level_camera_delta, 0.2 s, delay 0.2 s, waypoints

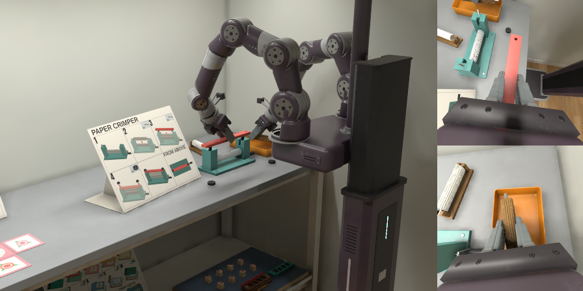R 158 711 2419, -52 78 36, 57 0 82, 26. L 34 598 2005, 46 75 47, 71 0 -71, 25. Base. Camera 777, 0 30 95, 100 0 0

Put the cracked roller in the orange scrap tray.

R495499516500500500474 L499500500499499501475 B500500500
